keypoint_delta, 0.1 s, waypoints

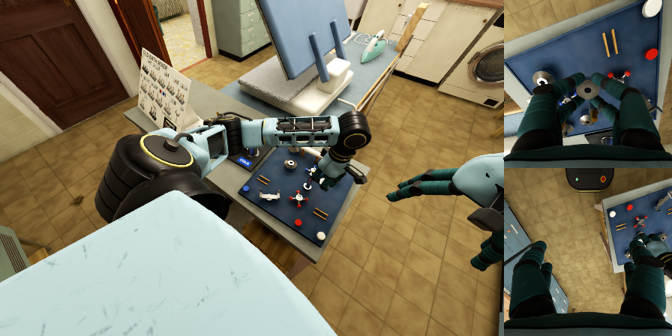R 300 302 120, 0 100 0, -59 0 81, 112, tips 19 -66 131, 19 66 131, -19 66 131, -19 -66 131. L 232 532 336, 1 100 0, -83 1 -56, 8, tips 19 12 130, 19 -12 131, -19 -13 130, -19 11 130. Base. Head 54 53. Camera 634, 0 80 59, 100 0 0

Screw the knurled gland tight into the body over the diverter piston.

R499500500501500500501500500 L450447541509499498485500500t499492497i500515493m500514494r500488495 B500500500 E497500
